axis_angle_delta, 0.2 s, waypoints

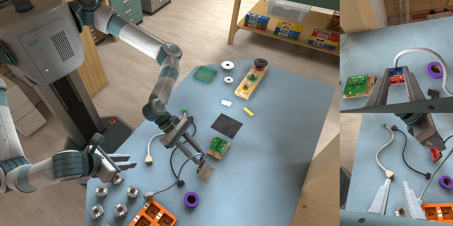R 658 -96 162, 4 61 -79, 100 -7 0, 28. L 829 104 109, 77 9 -64, 11 -99 -1, 31. Camera 1042 -253 887, -45 45 -77, 75 66 -5

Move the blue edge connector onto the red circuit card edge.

right position: 0.0 0.1 0.0; rotation: 0.20 -0.84 -0.51 0.2
left position: 0.1 -0.4 -0.6; rotation: 0.63 -0.17 0.76 0.1; gripper: 0.1
